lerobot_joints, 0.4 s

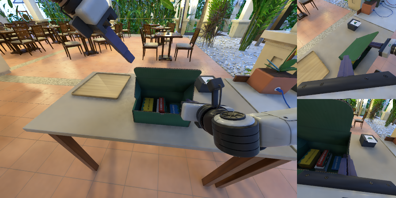R joints 106 38 -106 139 -147 90 106, 497 -119 113, 87 2 -49, 2 -100 -1, 2. L joints 113 48 -71 106 -79 84 25, 487 123 292, 48 -40 -78, -63 -77 0, 0. Torso joints 201. Base. Head 8 40. Camera 154 12 400, 76 11 -64, 14 -99 0
{"right_j1.pos": 105.6, "right_j2.pos": 38.0, "right_j3.pos": -106.4, "right_j4.pos": 139.2, "right_j5.pos": -146.8, "right_j6.pos": 89.8, "right_j7.pos": 106.2, "right_grip.pos": 2, "left_j1.pos": 113.5, "left_j2.pos": 47.8, "left_j3.pos": -70.7, "left_j4.pos": 105.8, "left_j5.pos": -79.1, "left_j6.pos": 84.4, "left_j7.pos": 25.2, "left_grip.pos": 0, "t1.pos": 200.8, "forward.pos": 0.0, "left.pos": 0.0, "turn_left.pos": 0.0, "pan.pos": 8.0, "tilt.pos": 40.0}

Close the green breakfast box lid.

{"right_j1.pos": 105.5, "right_j2.pos": 37.9, "right_j3.pos": -106.4, "right_j4.pos": 139.1, "right_j5.pos": -146.9, "right_j6.pos": 89.8, "right_j7.pos": 106.3, "right_grip.pos": 0, "left_j1.pos": 114.2, "left_j2.pos": 34.8, "left_j3.pos": -73.0, "left_j4.pos": 101.8, "left_j5.pos": -82.7, "left_j6.pos": 81.1, "left_j7.pos": 30.8, "left_grip.pos": 0, "t1.pos": 201.2, "forward.pos": 0.0, "left.pos": 0.0, "turn_left.pos": 0.0, "pan.pos": 8.0, "tilt.pos": 40.0}
